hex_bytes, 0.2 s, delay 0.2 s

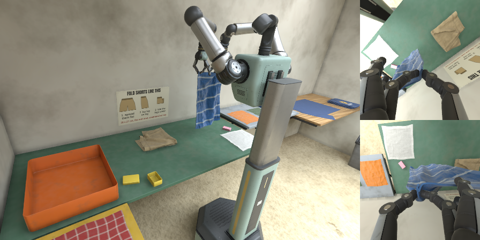R 338 255 1554, 0 100 1, -85 1 -53, 2, tips 0 -13 143, 23 78 145, 0 7 143, -23 83 144. L 161 259 1441, -1 100 0, -97 -1 23, 0, tips 0 10 144, 23 -77 146, 0 -8 145, -23 -77 145. Base. Camera 830, 3 42 91, 100 -7 0

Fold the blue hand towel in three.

7F17E6807800800800FFF8008008008008008008008008008008008007E47F9802800800800FFF8008008008008008008008008008008008007CC8397FF
